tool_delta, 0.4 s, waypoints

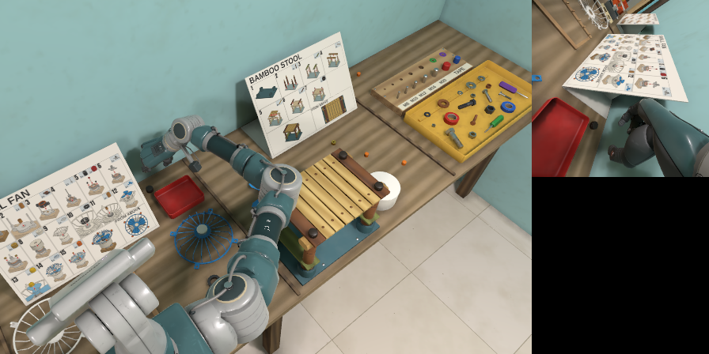R -329 1043 835, -18 91 38, -90 0 -44, 23, tips 15 20 124, 15 74 125, 7 43 74, -10 41 65, -21 39 59. Base. Camera 1181, 0 80 61, 100 0 0

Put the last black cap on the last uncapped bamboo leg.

R510533588500499500497t500501500i500496500m499500500r500500500l500500499 B500500500
